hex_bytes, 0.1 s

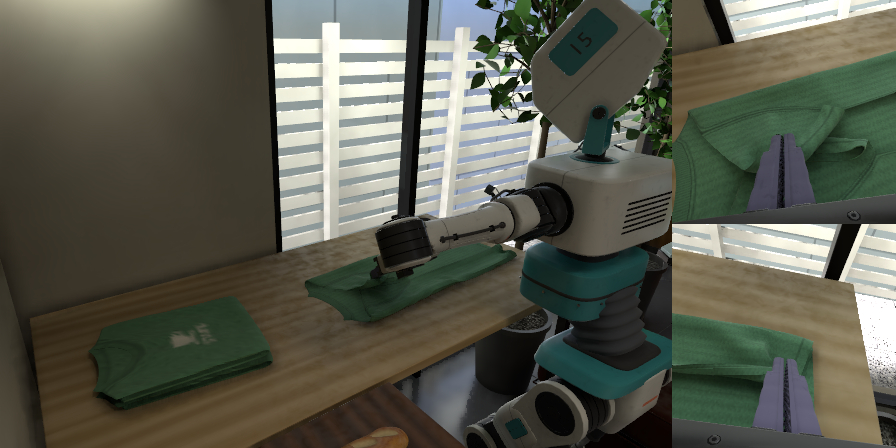R 447 618 1531, -49 62 61, 78 0 63, 3. L 118 602 1180, -36 63 69, 89 0 46, 3. Base. Camera 658, 0 36 93, 100 0 0

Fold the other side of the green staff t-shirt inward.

7D18017EB800800800FFF7D17FE7ED7CE7F681FFFF800800800
